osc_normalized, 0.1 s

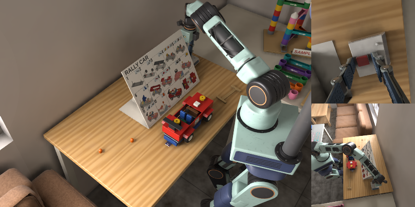R 393 -531 64, 0 0 -100, -37 -93 0, 40. Base. Camera 192 845 1138, 18 -66 -73, -96 -28 1

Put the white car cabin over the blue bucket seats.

[0.000, 0.000, 0.000, 0.000, 0.000, 0.000, 0.73, 0.000, 0.000, 0.000]
